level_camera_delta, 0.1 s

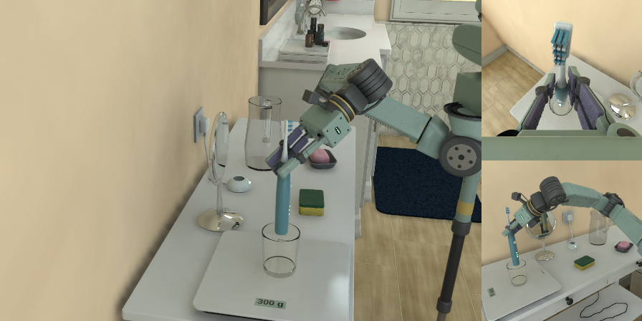R 86 439 994, -71 60 -36, -45 -1 89, 22. Camera 705, 0 40 92, 100 -1 0

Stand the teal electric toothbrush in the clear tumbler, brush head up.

R500539500500500500487
